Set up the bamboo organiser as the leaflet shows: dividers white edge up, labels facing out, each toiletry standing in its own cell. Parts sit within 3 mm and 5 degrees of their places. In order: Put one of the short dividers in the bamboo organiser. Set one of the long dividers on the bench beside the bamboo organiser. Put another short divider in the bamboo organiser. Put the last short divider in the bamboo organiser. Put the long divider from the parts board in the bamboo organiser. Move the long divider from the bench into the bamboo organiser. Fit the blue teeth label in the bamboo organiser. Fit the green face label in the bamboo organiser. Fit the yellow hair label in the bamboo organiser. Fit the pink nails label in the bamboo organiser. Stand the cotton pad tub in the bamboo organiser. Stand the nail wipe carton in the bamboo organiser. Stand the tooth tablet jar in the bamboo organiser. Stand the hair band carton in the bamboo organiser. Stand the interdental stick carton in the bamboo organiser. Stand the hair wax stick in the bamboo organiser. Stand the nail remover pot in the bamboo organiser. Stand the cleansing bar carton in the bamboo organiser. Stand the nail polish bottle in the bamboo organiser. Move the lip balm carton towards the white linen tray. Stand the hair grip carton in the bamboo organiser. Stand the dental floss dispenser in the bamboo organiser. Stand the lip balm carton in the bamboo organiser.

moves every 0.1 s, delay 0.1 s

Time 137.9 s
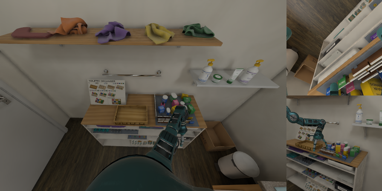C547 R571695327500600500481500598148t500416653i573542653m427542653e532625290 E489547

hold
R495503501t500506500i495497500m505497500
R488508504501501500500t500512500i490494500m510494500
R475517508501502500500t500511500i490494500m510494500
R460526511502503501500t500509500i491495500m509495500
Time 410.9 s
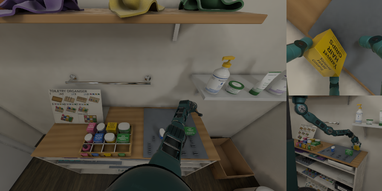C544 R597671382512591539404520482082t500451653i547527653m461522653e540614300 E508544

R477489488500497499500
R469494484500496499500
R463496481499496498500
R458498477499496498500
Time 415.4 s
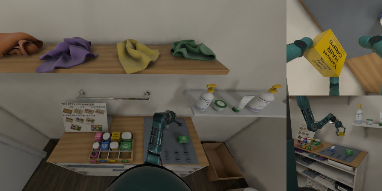C544 R547668354511591539410525465082t500451653i547527653m461522653e511645266 E508544

R448512468500496501500
R449512468499496501500
R448513468499497501500
R448513469500497502500
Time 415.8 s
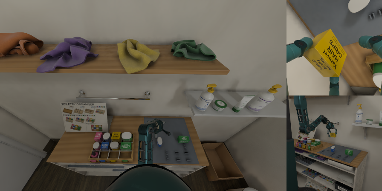C544 R524673340508591540412525460082t500451653i547527653m461522653e505649249 E508544

R448512469500496502500
R449512469499496501500
R450512471499497501500
R451513473500497502500
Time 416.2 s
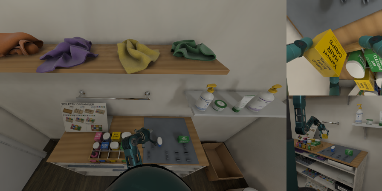C544 R502678327506591540414525456082t500451653i547527653m461522653e506649237 E508544

R452513473500497502500
R452513473499497501500
R449515473499497501500
R447516473499498502500
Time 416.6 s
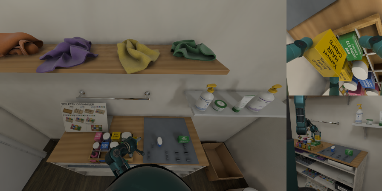C544 R481683314503591541415524453082t500451653i547527653m461522653e509649236 E508544

R446518474499499502500
R445521477499499502500
R450525483499501502500
R457527490500503502500
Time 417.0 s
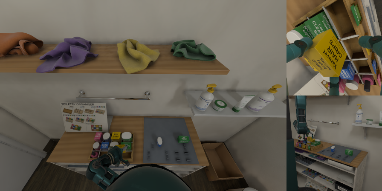C544 R458691303501591541416523451082t500451653i547527653m461522653e501649242 E508544

R472524496500503502500
R488519499
R497511500
hold
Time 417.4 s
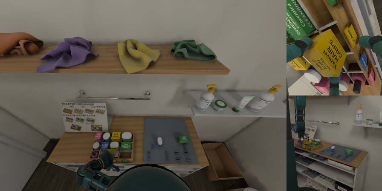C544 R446702301501591542414522455082t500451653i547527653m461522653e492648246 E508544

hold
hold
R500500500
hold
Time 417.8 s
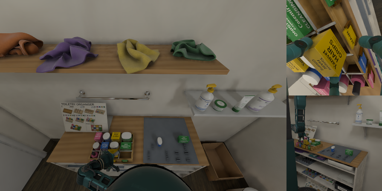C544 R445703301500591541414521454082t500451653i547527653m461522653e491648246 E508544

hold
R499503500500502500500
R497507501500503500500
R497516501
